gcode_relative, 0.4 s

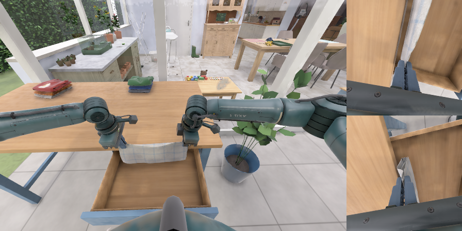R 458 -49 880, 17 10 -98, -98 -3 -17, 4. L 448 206 879, 16 -9 -98, -99 -3 -16, 3. Base. Head 0 39. Camera 115 0 1306, 78 0 -63, 0 -100 0

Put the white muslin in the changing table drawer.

T1 G91 G1 X1.9 Y0.3 Z-27.2 A0.0 B-1.0 C0.0 S5.9
T2 G91 G1 X2.1 Y-0.3 Z-26.7 A0.4 B-1.1 C0.0 S0.0
